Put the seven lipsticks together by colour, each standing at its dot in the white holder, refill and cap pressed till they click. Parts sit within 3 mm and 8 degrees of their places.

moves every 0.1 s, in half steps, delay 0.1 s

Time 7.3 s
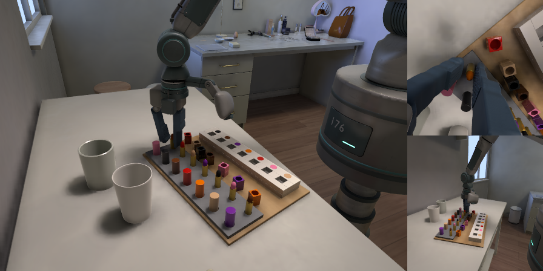C530 R483596407500600500595500468020e544458414

R501498499500500500479
hold
hold
hold
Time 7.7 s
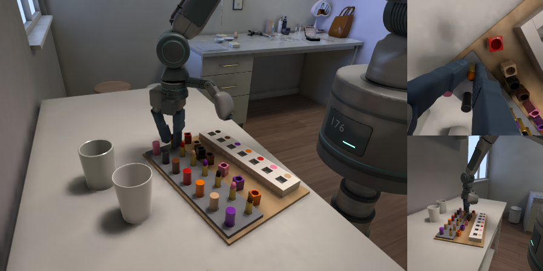C530 R483596407500600500595500468012e544458414

hold
hold
R504476499
R507456499
R522446491
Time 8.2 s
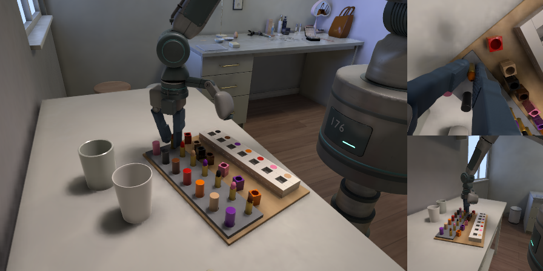C530 R483593407500600500595500468012e546455414

R539454481
R561472466
R577490454
R585500444
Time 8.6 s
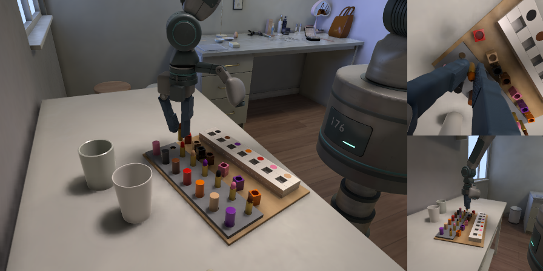C530 R493586402500600500595500468012e553446410

R582500439
R579502436499502499500
R574502433
R570502428
